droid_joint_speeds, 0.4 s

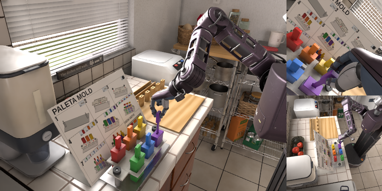R joints 126 4 -120 110 81 -70 119, 466 55 195, 2 1 -100, 97 -24 2, 7, tips 13 30 104, 20 49 105, 5 49 105, -9 36 47, -18 35 43. Torso joints 728. Base. Camera 353 724 643, 22 -85 -48, -96 -27 3

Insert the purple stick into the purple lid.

[-0.09, -0.03, -0.05, 0.01, -0.11, 0.02, 0.09, 1.00, 0.000, 0.000, 0.000, 0.000, 0.000, 0.000, 0.000, 0.000, 0.000, 0.000, 0.000, 0.000, 0.000, 0.000, 0.000, 0.000, 0.000, 0.000, 0.000]
